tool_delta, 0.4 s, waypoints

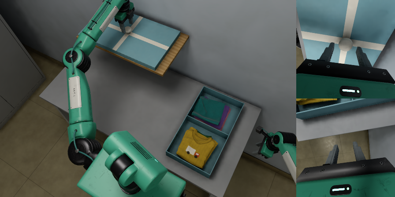R 439 1292 438, -27 95 16, 51 0 86, 40. L -188 995 1025, 0 100 1, 52 -1 86, 61. Base. Camera 1452, -7 86 50, 100 8 0

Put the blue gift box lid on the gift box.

R500500500500500500500 L500502533502500500497 B500500500
